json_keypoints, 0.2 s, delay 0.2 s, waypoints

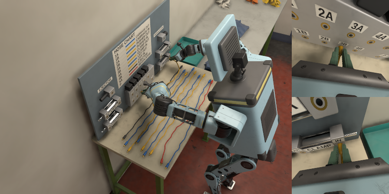R 691 -400 86, 77 1 -64, 0 -100 -2, 13. L 686 35 85, 76 -10 -64, 0 -99 14, 13. Base. Camera -133 1167 1489, 40 -56 -72, -85 -53 -6
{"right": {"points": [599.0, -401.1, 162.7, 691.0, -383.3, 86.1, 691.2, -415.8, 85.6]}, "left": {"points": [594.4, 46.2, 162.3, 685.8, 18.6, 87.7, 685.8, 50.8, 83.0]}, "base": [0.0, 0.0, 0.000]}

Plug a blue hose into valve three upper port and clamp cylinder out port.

{"right": {"points": [599.2, -400.9, 162.5, 691.5, -378.6, 86.2, 691.7, -420.1, 85.6]}, "left": {"points": [595.5, 46.6, 161.6, 687.4, 14.8, 88.3, 687.5, 55.9, 82.3]}, "base": [-1.0, 0.3, 0.000]}
